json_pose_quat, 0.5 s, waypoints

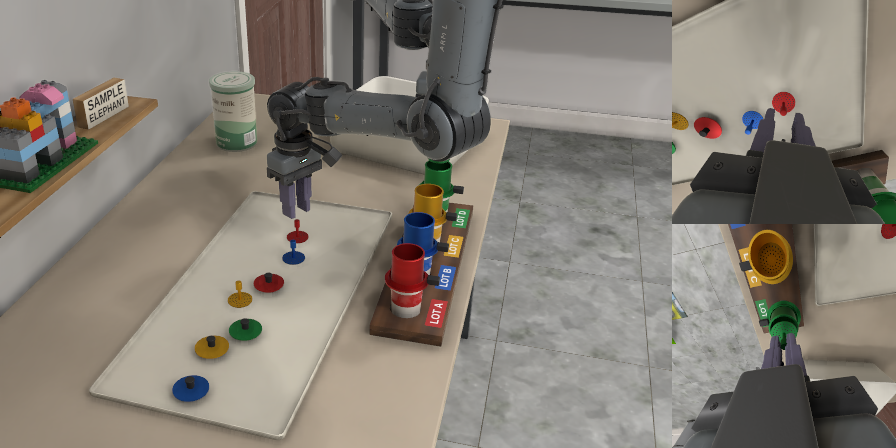R -31 -84 189, 0 0 -100, 92 -38 0, 10. L 246 -65 72, 0 0 -100, -80 -60 0, 27. Base. Camera 325 1236 830, -10 -85 -52, -99 12 -1
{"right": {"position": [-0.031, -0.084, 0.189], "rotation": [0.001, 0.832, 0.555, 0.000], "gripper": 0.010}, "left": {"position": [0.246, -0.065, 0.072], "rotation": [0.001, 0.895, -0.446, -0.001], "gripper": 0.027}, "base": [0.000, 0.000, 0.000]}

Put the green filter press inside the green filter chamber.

{"right": {"position": [-0.031, -0.083, 0.164], "gripper": 0.006}, "left": {"position": [0.246, -0.064, 0.062]}}
